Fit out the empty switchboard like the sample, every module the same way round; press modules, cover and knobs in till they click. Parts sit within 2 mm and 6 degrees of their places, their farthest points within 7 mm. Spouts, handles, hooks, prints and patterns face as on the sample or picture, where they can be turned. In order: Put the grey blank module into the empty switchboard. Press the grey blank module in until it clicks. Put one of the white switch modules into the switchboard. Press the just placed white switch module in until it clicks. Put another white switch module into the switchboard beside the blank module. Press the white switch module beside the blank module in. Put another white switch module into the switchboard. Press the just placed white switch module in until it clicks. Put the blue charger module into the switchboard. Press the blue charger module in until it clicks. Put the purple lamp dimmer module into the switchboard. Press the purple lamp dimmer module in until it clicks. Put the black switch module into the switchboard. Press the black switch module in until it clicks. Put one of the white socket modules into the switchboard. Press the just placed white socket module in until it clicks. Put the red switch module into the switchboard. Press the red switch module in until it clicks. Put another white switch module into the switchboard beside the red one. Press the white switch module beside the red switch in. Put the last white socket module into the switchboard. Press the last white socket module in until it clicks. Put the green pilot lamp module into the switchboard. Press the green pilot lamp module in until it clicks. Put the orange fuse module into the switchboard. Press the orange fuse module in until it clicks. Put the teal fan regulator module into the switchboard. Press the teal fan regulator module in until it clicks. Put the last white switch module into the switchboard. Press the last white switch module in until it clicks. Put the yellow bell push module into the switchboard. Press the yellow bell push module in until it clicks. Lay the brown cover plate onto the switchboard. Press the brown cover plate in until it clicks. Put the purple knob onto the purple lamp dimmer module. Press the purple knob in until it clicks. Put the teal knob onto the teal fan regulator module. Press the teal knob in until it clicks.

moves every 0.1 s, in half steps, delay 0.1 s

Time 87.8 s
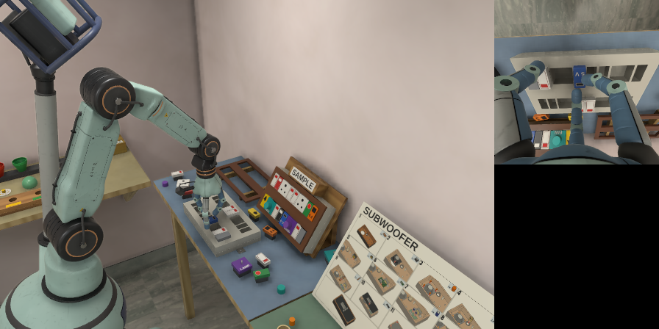C531 R465717531500600500504500600048t500439647i515509647m485509647e415596489

R551498413500462500500
R553498406500458500500
R552500404500456500500
R555504405499456498500
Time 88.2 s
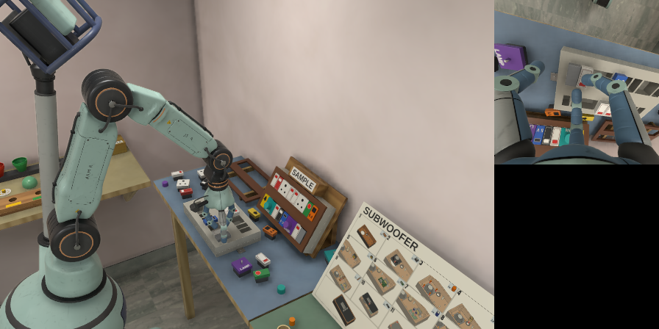C531 R476717512500600501475499597048t500439647i515509647m485509647e416596484

R551512413497462499500
R545520424497466499500
R529530448497476499500
R516530474499488498500
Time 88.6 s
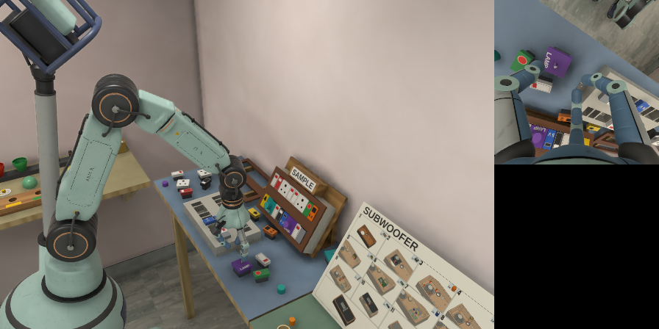C531 R486720494500600501450499587048t500439647i515509647m485509647e422598481

R505520491
hold
hold
hold
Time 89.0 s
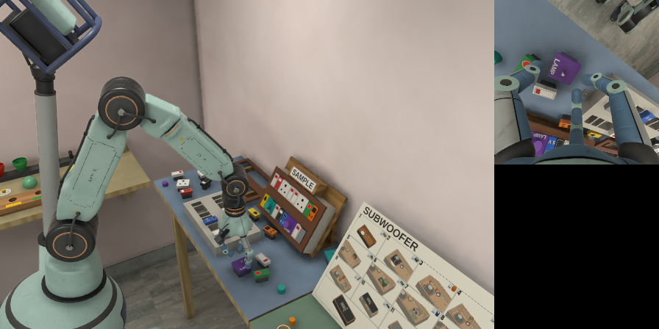C531 R487723492500600500447500585048t500439647i515509647m485509647e426599481

R498512501498498501500
R498524501
R500530500
R500526500
